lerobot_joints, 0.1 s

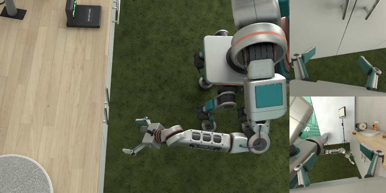R joints 77 35 -11 137 -90 73 -25, 416 -61 1149, -2 100 -7, 100 3 8, 144. L joints 10 46 10 106 -133 56 -36, 622 481 610, 69 -26 -67, -35 -94 0, 144. Torso joints 127. Camera 600 1116 2196, -2 -47 -88, -100 -2 3
{"right_j1.pos": 76.7, "right_j2.pos": 34.8, "right_j3.pos": -11.5, "right_j4.pos": 136.7, "right_j5.pos": -90.2, "right_j6.pos": 73.2, "right_j7.pos": -25.4, "right_grip.pos": 100, "left_j1.pos": 9.9, "left_j2.pos": 45.8, "left_j3.pos": 9.8, "left_j4.pos": 105.9, "left_j5.pos": -132.8, "left_j6.pos": 56.1, "left_j7.pos": -36.1, "left_grip.pos": 100, "t1.pos": 127.3}

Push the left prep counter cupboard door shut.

{"done": true}
